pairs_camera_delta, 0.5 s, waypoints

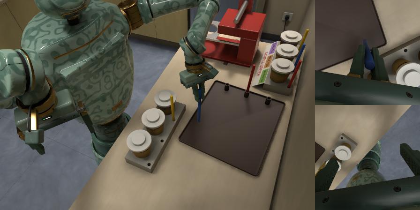R -215 77 573, 10 63 77, -90 39 -20, 110. L 157 -30 911, 21 79 58, -91 37 -18, 11. Base. Camera 936, -11 -63 -77

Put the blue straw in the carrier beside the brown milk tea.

R: position x=+0 y=+0 z=+0 | L: position x=-153 y=+67 z=-15 rotation rx=+0.6 ry=+5.5 rz=+7.5 grip=-3 | base forward=+0 left=+0 turn_left=+0.0
